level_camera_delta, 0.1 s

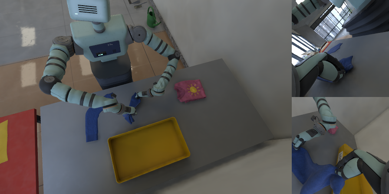R -59 836 240, 0 100 1, 100 0 -3, 0, tips 11 34 103, 17 45 105, 3 46 104. L -9 986 410, -23 97 -2, 97 23 9, 0, tips 14 -39 101, 17 -49 104, 4 -49 104. Base. Camera 998, 4 92 39, 100 -4 0

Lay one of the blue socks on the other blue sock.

R500500500t505523489i500482491m501493497 L498501501499500502500t502485492i500514494m500505498 B500500500
